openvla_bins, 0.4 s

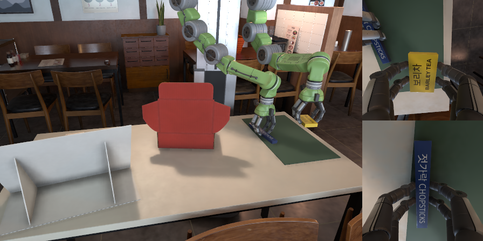R 399 51 1274, 0 90 43, 94 -15 31, 24, tips 19 -20 147, 18 20 147, -18 19 147, -18 -21 147. L 564 -7 1165, 1 90 44, 100 -3 4, 53, tips 18 35 147, 18 -35 147, -18 -35 147, -18 34 147. Base. Camera 622, -1 -90 -44

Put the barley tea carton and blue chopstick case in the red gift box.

123 90 109 128 126 128 19 128 128 128 128 128 128 128 128 128 128 128 128 124 127 128 128 128 128 77 128 128 128 128 128 128 128 128 128 128 128 128 128 128 128
